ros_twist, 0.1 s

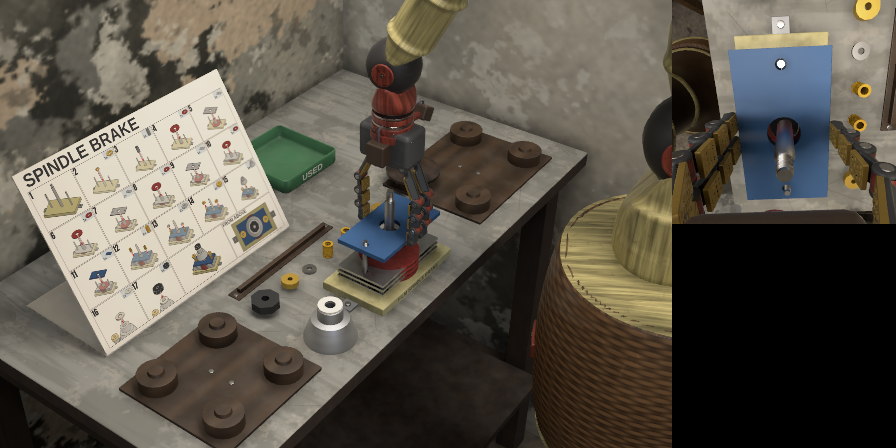R 448 -113 104, 0 0 -100, 91 -41 0, 89. Base. Camera 223 1225 1072, 19 -79 -58, -97 -22 -1

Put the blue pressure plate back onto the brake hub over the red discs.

twist: {linear: {x: 0.001, y: -0.003, z: -0.012}, angular: {x: 0.00, y: 0.00, z: 0.00}}
gripper: {position: 0.079}
cmd_vel: {linear: {x: 0.000, y: 0.000}, angular: {z: 0.00}}
